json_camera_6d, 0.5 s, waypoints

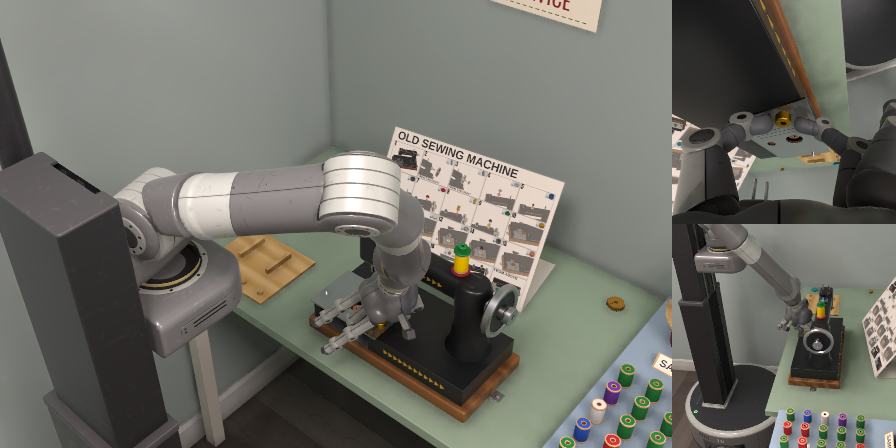R 89 201 1732, -10 51 85, -94 23 -25, 25, tips 0 -25 158, 30 124 157, 0 23 160, -30 125 157. Base. Camera 1321, -2 -78 -62
{"arm": {"position": [0.089, 0.201, 1.732], "rotation": [0.318, 0.829, -0.461, -0.943, 0.225, -0.245], "gripper": 0.025, "thumb": [0.000, -0.025, 0.158], "index": [0.030, 0.124, 0.157], "middle": [0.000, 0.023, 0.160], "ring": [-0.030, 0.125, 0.157]}, "base": [0.000, 0.000, 0.000]}

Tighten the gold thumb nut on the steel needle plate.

{"arm": {"position": [0.090, 0.201, 1.732], "rotation": [0.316, 0.829, -0.461, -0.943, 0.224, -0.244], "gripper": 0.003, "thumb": [0.000, -0.017, 0.155], "index": [0.030, 0.121, 0.160], "middle": [0.000, 0.009, 0.155], "ring": [-0.030, 0.121, 0.160]}, "base": [-0.001, 0.000, 0.000]}
